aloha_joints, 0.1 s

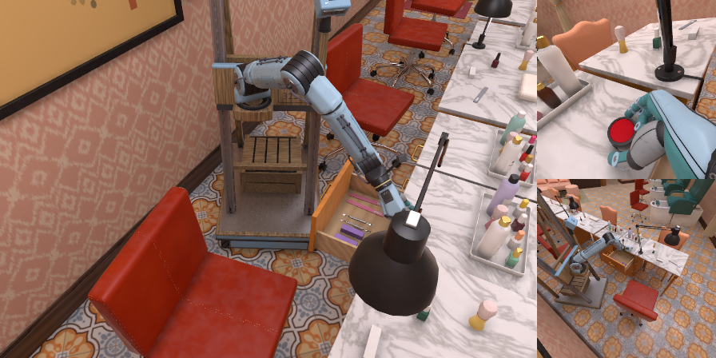R joints -25 57 31 102 27 -41 21, 749 501 236, 9 74 -67, 99 -11 0, 41, tips 15 7 125, 15 82 126, 6 44 73, -10 40 66, -21 39 59. Torso joints 523. Camera 1592 71 1201, -72 -4 -69, -4 100 -1
[-0.437, 0.999, 0.538, 1.789, 0.464, -0.713, 0.364, 0.43, 0.015, 0.007, 0.125, 0.015, 0.082, 0.126, 0.006, 0.044, 0.073, -0.010, 0.040, 0.066, -0.021, 0.039, 0.059, 0.523]

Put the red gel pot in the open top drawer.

[-0.438, 1.005, 0.537, 1.787, 0.460, -0.716, 0.366, 0.46, 0.015, 0.006, 0.125, 0.015, 0.087, 0.126, 0.006, 0.044, 0.075, -0.010, 0.040, 0.067, -0.021, 0.039, 0.060, 0.523]
